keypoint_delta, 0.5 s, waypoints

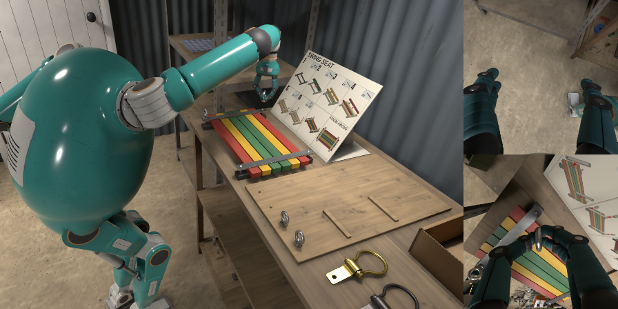R 150 503 1188, 0 100 0, 95 0 -31, 2, tips 0 -11 145, 12 8 147, -12 8 147. L -513 858 1242, 39 86 33, 64 0 -76, 126, tips 0 75 145, 12 -74 147, -12 -74 147. Base. Camera 1441, 2 55 83, 100 -3 0

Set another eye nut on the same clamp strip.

R501500498502500500494500503t500516493i500483491m500486493 L500499499500501500500501500 B511517511
